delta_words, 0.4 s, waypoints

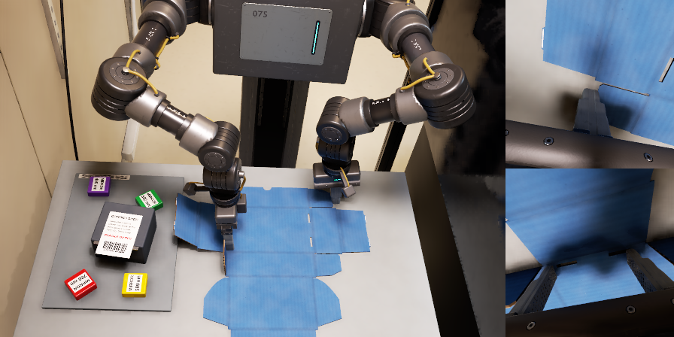R 7 1176 806, 10 99 0, 0 0 100, 95. L 275 1178 907, 15 99 0, -99 15 -1, 0. Base. Camera 1191, 4 76 65, 100 -5 0

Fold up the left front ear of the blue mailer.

R right 1 down 8 tipaway 0 open 1 L left 11 up 26 near 2 tipaway 0 open 1 B500500500
